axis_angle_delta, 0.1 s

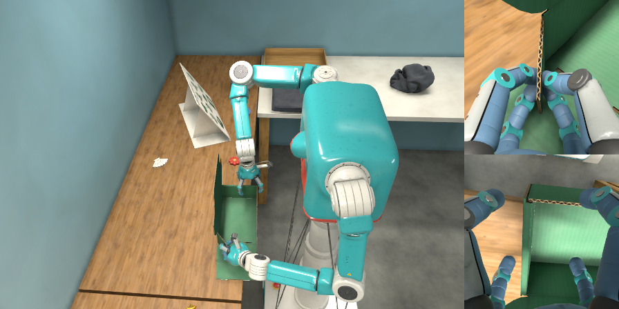R 311 -116 927, -8 -3 -100, 61 79 -7, 92, tips 0 -51 123, 52 0 123, 0 54 123, -51 0 123. L 394 144 861, 62 -65 -43, -31 -71 63, 0, tips 0 5 121, 8 0 121, 0 -8 122, -7 0 122. Base. Camera 249 984 2102, 9 -74 -67, -100 -8 -4

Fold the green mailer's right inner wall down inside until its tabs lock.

right position: 3.8 2.8 -0.8; rotation: -0.09 -0.25 -0.96 3.6; gripper: 9.0; thumb: 0.0 0.0 0.0; index: 0.1 0.0 0.0; middle: 0.0 -0.2 0.0; ring: 0.0 0.0 0.0
left position: -0.2 0.3 -0.7; rotation: 0.57 0.82 -0.04 1.4; thumb: 0.0 -2.2 -1.8; index: -3.2 0.0 -2.7; middle: 0.0 3.2 -2.9; ring: 3.3 0.0 -3.2
base: 0.0 0.0 0.0
